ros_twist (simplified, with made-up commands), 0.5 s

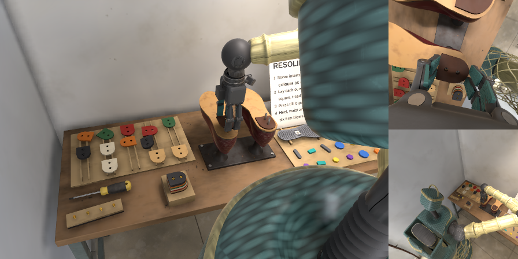R 601 -211 220, 0 -1 -100, -99 15 0, 65. Base. Camera 2 204 822, 66 -32 -67, -41 -91 3

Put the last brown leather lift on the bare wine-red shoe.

twist: {linear: {x: -0.001, y: -0.001, z: -0.009}, angular: {x: 0.01, y: 0.00, z: -0.02}}
gripper: {position: 0.059}
cmd_vel: {linear: {x: 0.000, y: 0.000}, angular: {z: 0.000}}
